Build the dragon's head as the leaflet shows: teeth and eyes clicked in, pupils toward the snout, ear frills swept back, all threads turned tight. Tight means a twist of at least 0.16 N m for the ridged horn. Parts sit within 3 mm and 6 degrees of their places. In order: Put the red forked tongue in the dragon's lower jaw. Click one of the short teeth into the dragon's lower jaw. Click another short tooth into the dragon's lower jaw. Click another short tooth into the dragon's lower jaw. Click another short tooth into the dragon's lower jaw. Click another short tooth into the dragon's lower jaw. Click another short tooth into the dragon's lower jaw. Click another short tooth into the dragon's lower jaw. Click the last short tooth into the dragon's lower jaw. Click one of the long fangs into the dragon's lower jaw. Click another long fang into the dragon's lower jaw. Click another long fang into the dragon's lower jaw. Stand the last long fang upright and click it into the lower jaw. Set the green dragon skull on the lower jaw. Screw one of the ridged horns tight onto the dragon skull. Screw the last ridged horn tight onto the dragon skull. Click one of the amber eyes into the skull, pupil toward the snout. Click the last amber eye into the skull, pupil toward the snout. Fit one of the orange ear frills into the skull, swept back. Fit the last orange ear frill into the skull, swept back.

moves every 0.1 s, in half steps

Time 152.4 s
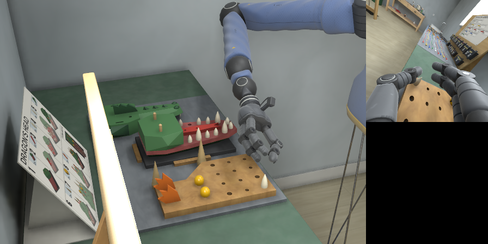C529 R550668508514534407422446469022t500477676i515521678m485522678e549625696

R496488489522458536500e444414450
R495490487524458537500e441408440
R496492486527458537500
R496496486529460536500
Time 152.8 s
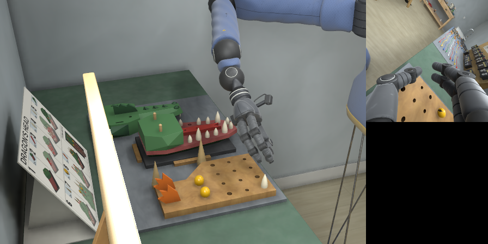C529 R549667506529554421452437440022t500477676i515521678m485522678e537608684

R498498485531460535500
R498502485532462534500
R498504485534464533500e452386389
R499506487534468533500e461388384
